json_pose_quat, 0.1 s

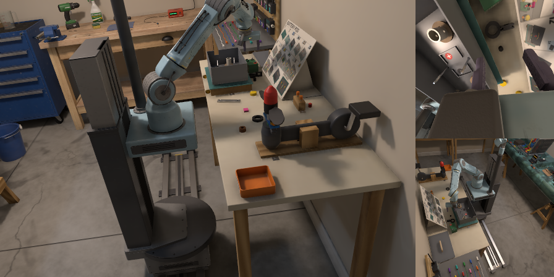R 495 440 987, 5 23 -97, 98 -21 0, 58. Base. Camera 214 -1300 1539, 1 85 -52, 99 -8 -11
{"arm": {"position": [0.495, 0.440, 0.987], "rotation": [0.074, -0.773, -0.624, -0.093], "gripper": 0.058}, "base": [0.000, 0.000, 0.000]}

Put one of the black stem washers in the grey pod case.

{"arm": {"position": [0.501, 0.437, 0.973], "rotation": [0.085, -0.666, -0.737, -0.077]}}
